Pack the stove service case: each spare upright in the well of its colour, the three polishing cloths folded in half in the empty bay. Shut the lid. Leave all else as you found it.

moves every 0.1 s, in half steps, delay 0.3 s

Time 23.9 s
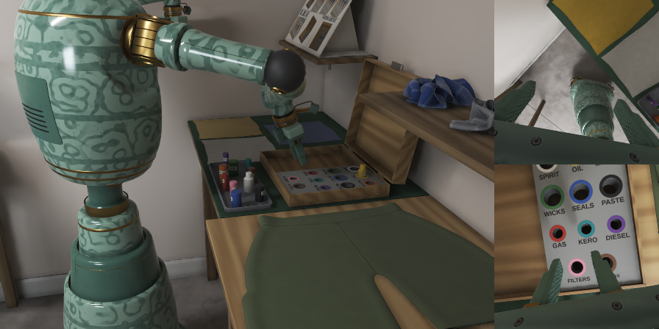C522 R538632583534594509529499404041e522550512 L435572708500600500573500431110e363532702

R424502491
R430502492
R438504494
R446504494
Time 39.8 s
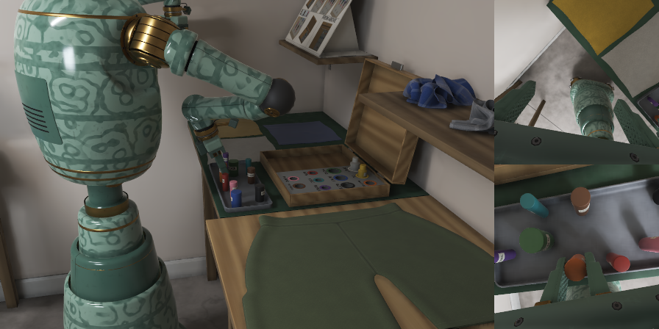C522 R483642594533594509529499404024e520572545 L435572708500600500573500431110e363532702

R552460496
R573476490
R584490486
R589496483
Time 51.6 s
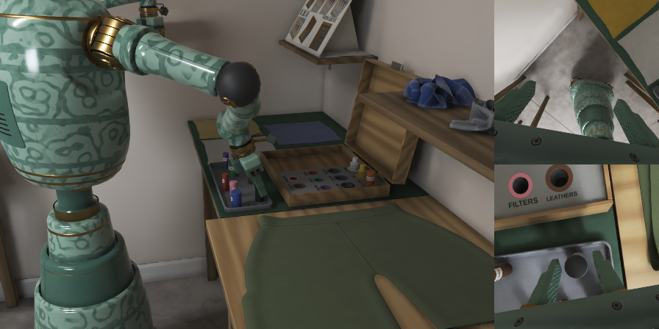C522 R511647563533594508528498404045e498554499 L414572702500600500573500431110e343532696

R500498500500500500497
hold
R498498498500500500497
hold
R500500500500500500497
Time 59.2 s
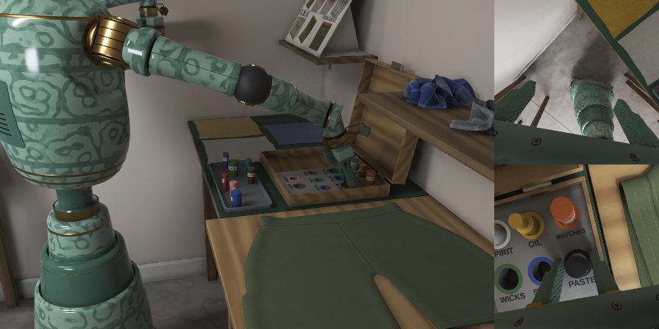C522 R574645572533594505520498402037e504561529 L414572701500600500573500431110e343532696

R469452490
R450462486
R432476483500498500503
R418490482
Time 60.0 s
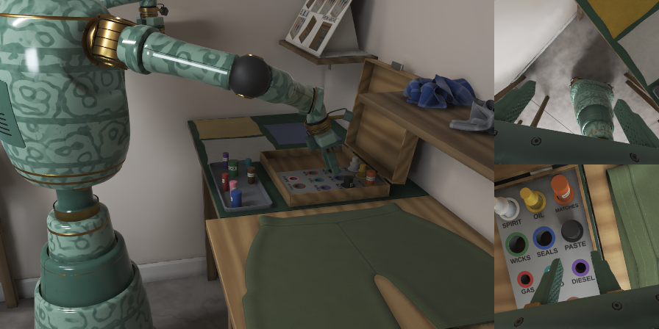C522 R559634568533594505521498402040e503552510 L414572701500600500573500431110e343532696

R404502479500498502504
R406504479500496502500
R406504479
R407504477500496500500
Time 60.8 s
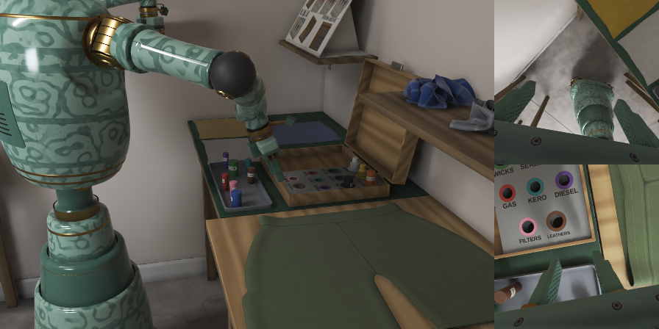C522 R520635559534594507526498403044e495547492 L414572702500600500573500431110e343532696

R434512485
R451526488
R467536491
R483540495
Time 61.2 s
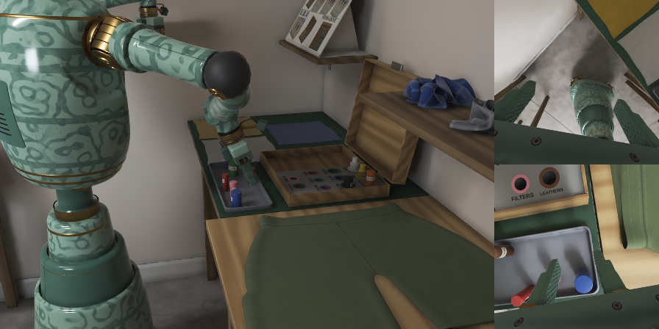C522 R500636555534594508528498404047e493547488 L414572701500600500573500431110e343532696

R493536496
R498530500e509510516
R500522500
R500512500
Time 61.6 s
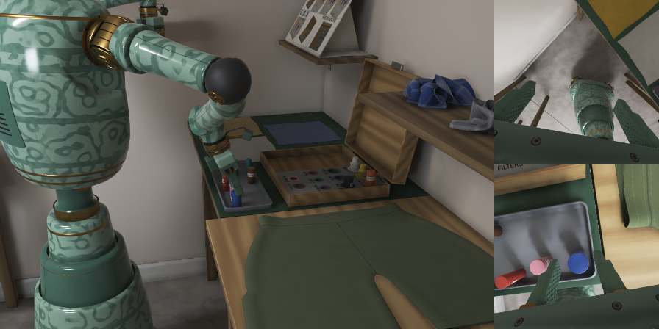C522 R494642553534594508529498404047e493551490 L414572702500600500573500431110e343532696

R498504498
hold
hold
R500500500500500500497
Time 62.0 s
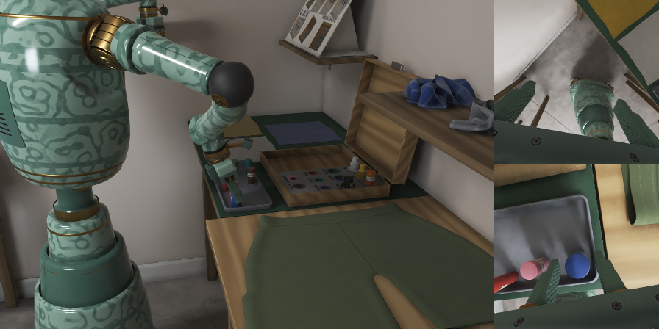C522 R494647553534594508529498404047e495552493 L414572702500600500573500431110e343532696

hold
R500500500500500500497
hold
R500498500500500500497
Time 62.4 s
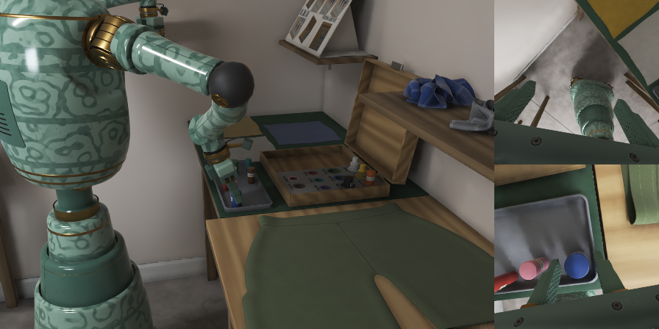C522 R494647553534594508529498404044e495553493 L414572702500600500573500431110e343532696

hold
R498498500500500500497
hold
R500500498500500500497
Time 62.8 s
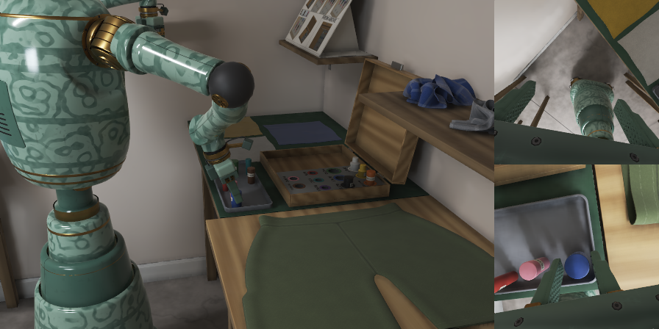C522 R494647553534594508529498404039e495553493 L414572702500600500573500431110e343532696

hold
R500500500500500500497
hold
R498498500500500500497
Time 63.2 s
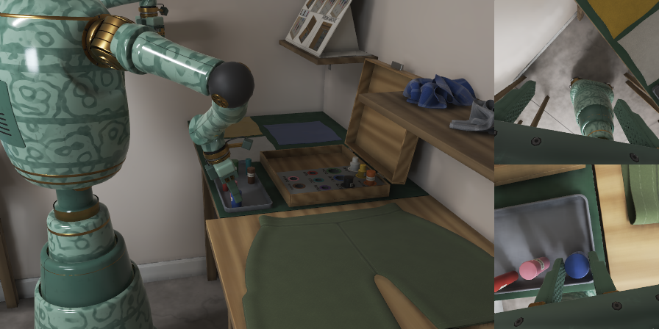C522 R494647553534594508529498404033e495552493 L414572701500600500573500431110e343532696

hold
hold
R500500500
hold
hold
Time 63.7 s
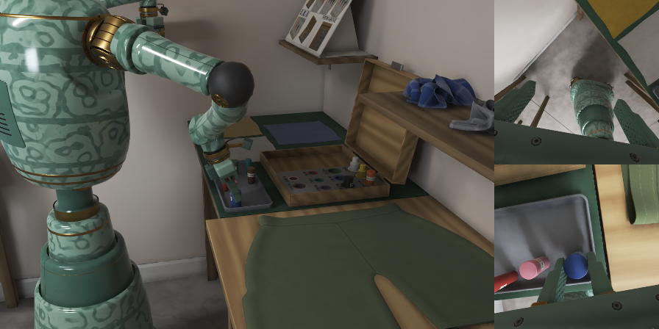C522 R494647553534594508529498404029e495552493 L414572701500600500573500431110e343532696

R500480500
R500460500
R506446499
R515440505
R534448513
R555464523
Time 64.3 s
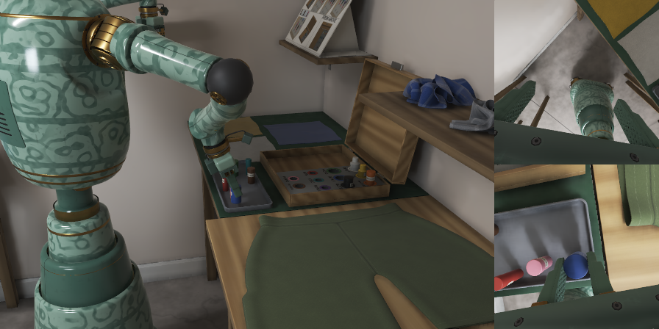C522 R495640553533594508529498404029e493549490 L414572701500600500573500431110e343532696

R574480529
R583492535
R585496535
R583496535
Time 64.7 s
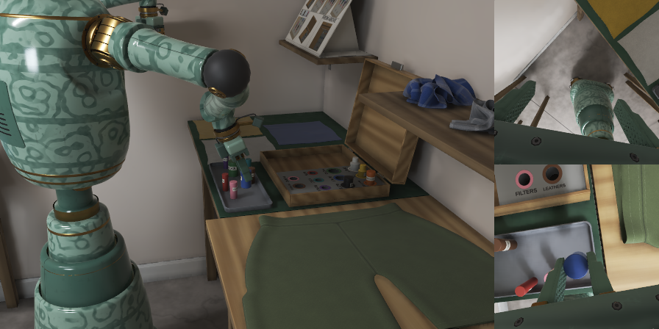C522 R503632557533594508529498404029e493546488 L414572701500600500573500431110e343532696

R585496535
R586494537
R585496535
R585496535e521506547
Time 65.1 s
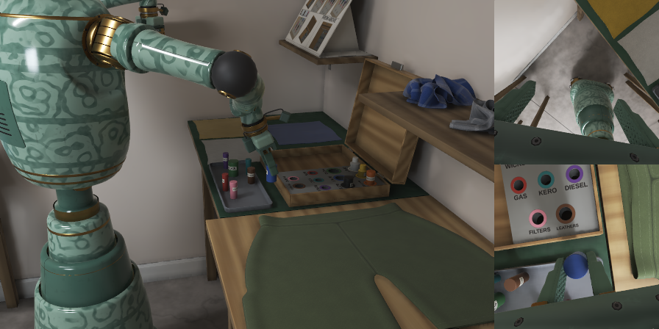C522 R521632564533594508528498404029e496547494 L414572701500600500573500431110e343532696

R583496535
R583494535
R581496534
R577496534
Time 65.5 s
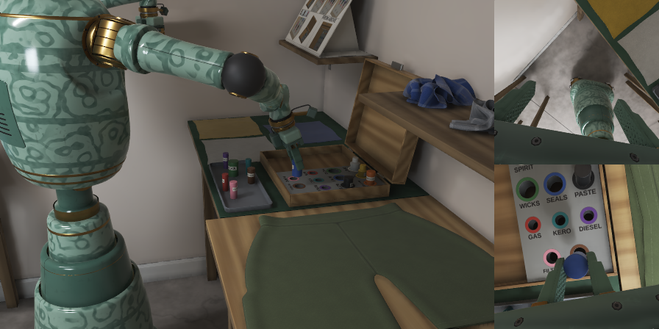C522 R539631572533594508528498404029e501550503 L414572701500600500573500431110e343532696

R571496530
R566498527
R555502521
R544510515
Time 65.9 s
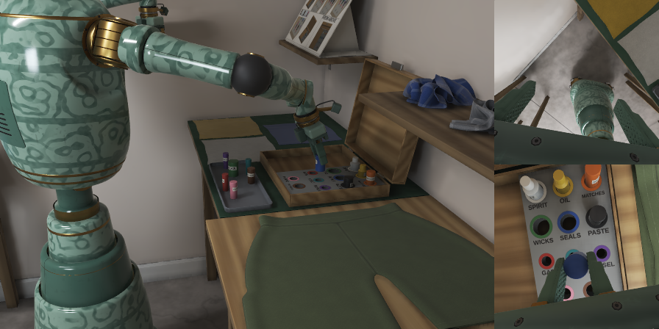C522 R556631579532594508528498404029e504552515 L414572702500600500573500431110e343532696

R533518511
R523524507
R518524503
R512518502
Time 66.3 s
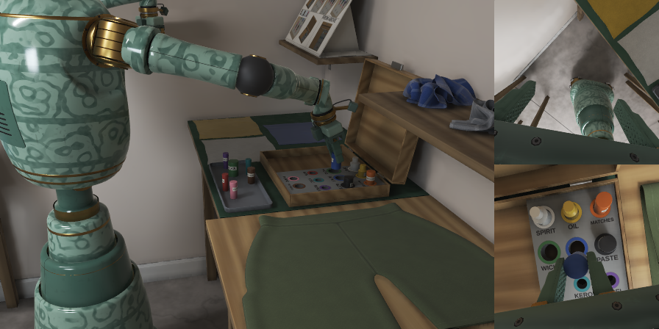C522 R567632584532594508528498404029e506555526 L414572702500600500573500431110e343532696

R504510501
hold
R500500500
hold
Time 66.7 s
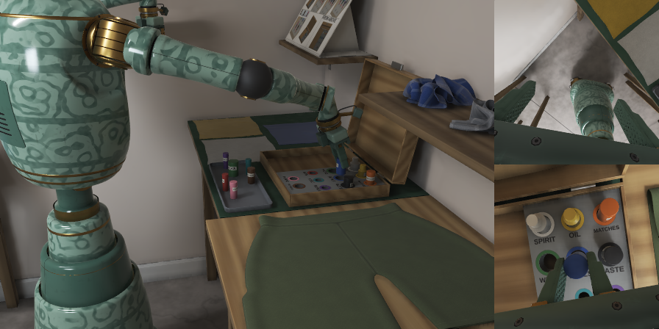C522 R571637585533594508528498404029e505558532 L414572702500600500573500431110e343532696

hold
hold
R498500500
R496506501
R496510501
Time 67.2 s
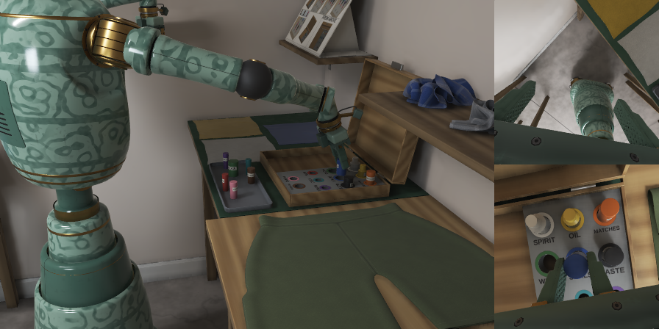C522 R571637585533594508528498404029e505559532 L414572702500600500573500431110e343532696

R498510502
R500510500
R500510500
R500508500
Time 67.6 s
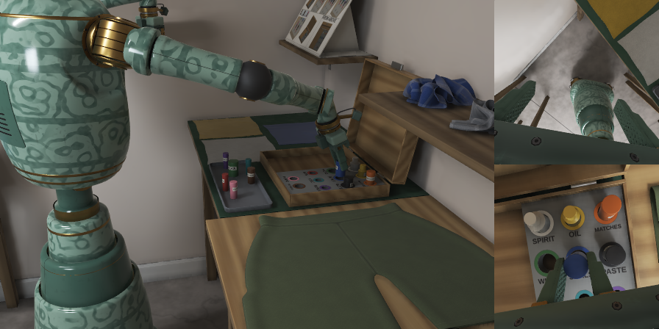C522 R570639585533594508528498404029e505559533 L414572702500600500573500431110e343532696

R498508500
R498510500
R500510500
R500508500
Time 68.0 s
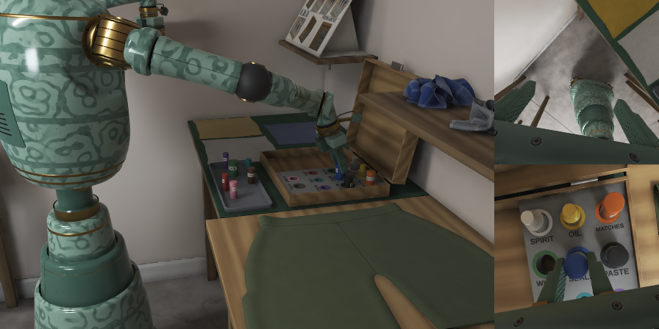C522 R570641585533594508528498404029e505561534 L414572702500600500573500431110e343532696

R498508500
R500510498
R500510498
R500510500
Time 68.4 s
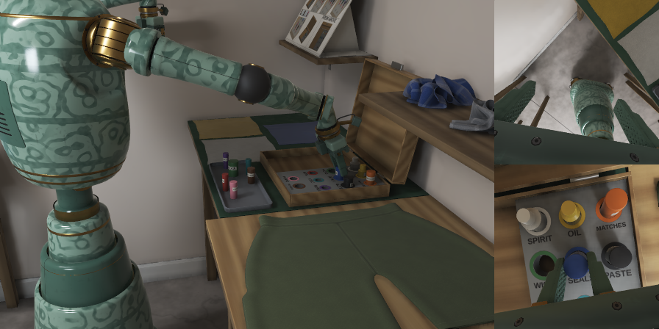C522 R570643585533594508529498404029e504562535 L414572702500600500573500431110e343532696

R498508500
R498508500
hold
R500498500
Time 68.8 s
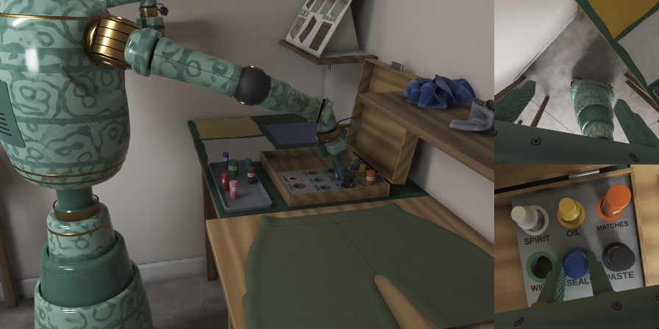C522 R570646585533594508529498404029e504563536 L414572702500600500573500431110e343532696

hold
hold
hold
hold
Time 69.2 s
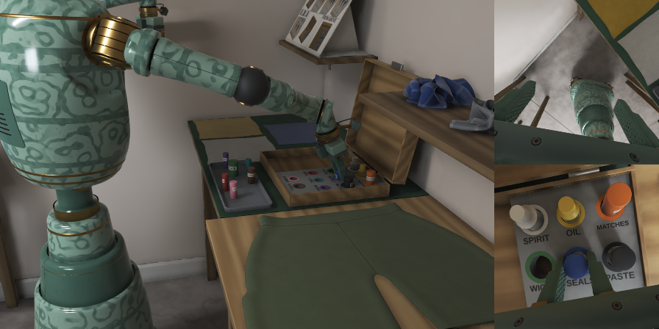C522 R570646585533594508528498404029e504563536 L414572702500600500573500431110e343532696

hold
R498500500500500500510
hold
hold
hold
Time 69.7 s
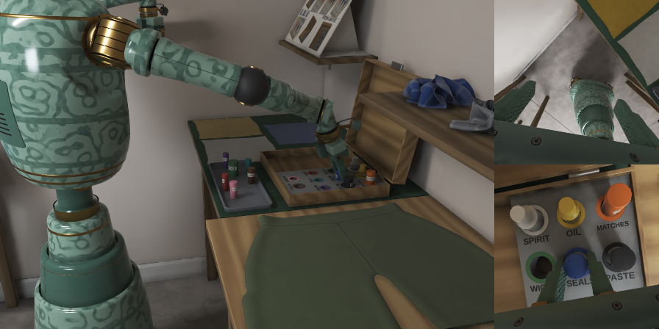C522 R570646585533594508528498404029e504563536 L414572702500600500573500431110e343532696

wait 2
R498482498
R495466497
R487454493
R475452493
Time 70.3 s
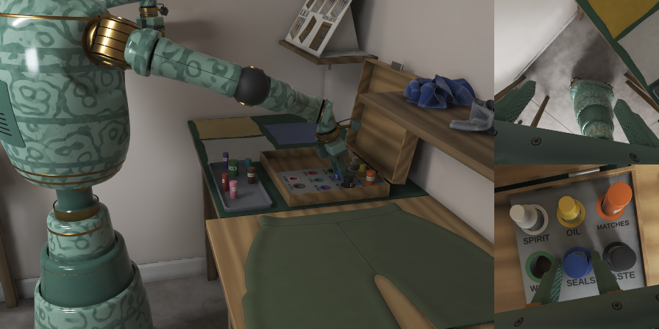C522 R570646585533594508528498404039e504563535 L414572702500600500573500431110e343532696

R458456496
R442464503500498500503
R427480516
R419496527500498502500
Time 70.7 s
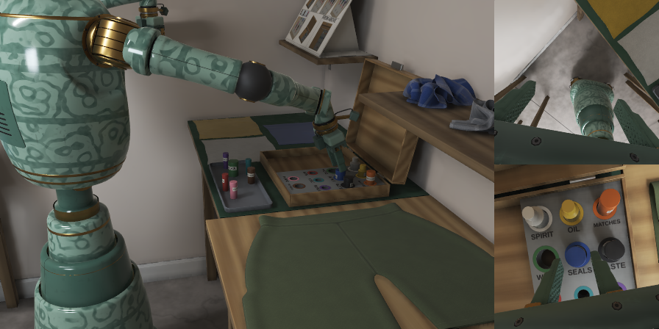C522 R568638584533594508528498404039e505559529 L414572702500600500573500431110e343532696

R412504532500498502500
R415502530500496500500
R415502530500496500500
R415502530500496502503e502500511
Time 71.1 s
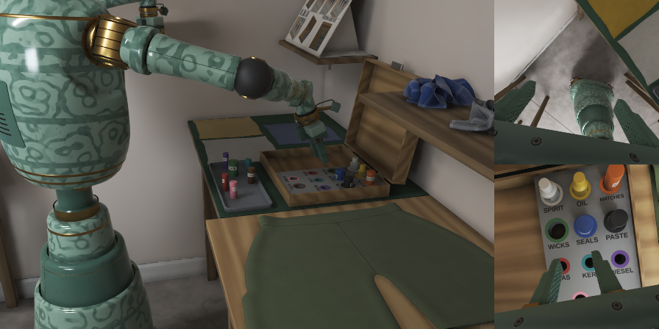C522 R554633587533594508530498404042e505556522 L414572701500600500573500431110e343532696

R412502532e503500517
R415502530500498500500
R415502530500496500500
R415502530500496502503
